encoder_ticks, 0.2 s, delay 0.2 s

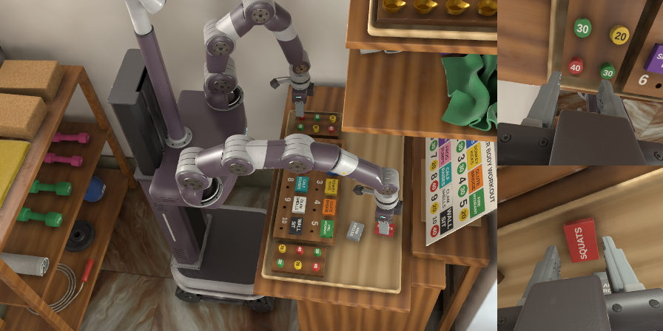R joints -3 62 10 52 -1 52 13, 625 -161 837, 8 -1 -100, -15 -99 0, 54. L joints 15 7 34 123 1 17 -17, 312 256 873, -1 -1 -100, 0 -100 1, 47. Torso joints 667. Base. Camera 514 -1093 2443, -18 56 -81, 98 17 -10
2011,2754,2158,2636,2033,2641,2192,54,2223,2125,2430,3444,2062,2245,1859,47,667,0,0,2048

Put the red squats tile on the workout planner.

2012,2779,2164,2625,2033,2621,2191,54,2223,2125,2430,3443,2062,2245,1859,47,667,0,0,2048
